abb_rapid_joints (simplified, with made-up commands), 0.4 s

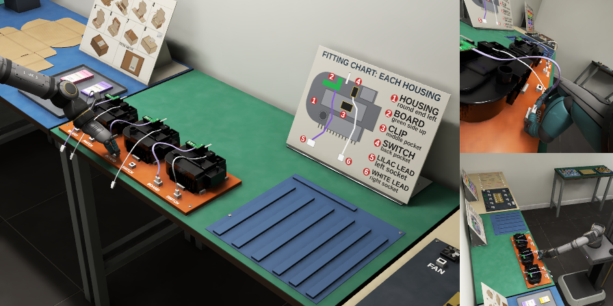R joints -45 66 -47 84 -2 41 125, 575 -21 25, 34 -8 -94, -11 -99 4, 5, tips 15 26 90, 15 49 92, 5 38 53. Torso joints 550. Base. Camera -292 -1432 1079, 57 61 -55, 73 -69 -1
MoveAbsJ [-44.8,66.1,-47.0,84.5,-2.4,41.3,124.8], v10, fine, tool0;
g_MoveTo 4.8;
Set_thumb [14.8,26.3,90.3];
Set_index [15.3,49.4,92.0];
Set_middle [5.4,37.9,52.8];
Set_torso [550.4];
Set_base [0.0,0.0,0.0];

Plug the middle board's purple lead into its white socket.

MoveAbsJ [-44.6,67.8,-46.7,83.5,-2.3,41.1,125.4], v20, fine, tool0;
g_MoveTo 0.0;
Set_thumb [18.7,48.8,77.3];
Set_index [20.5,27.5,74.6];
Set_middle [5.5,37.9,52.7];
Set_base [0.0,0.1,0.0];
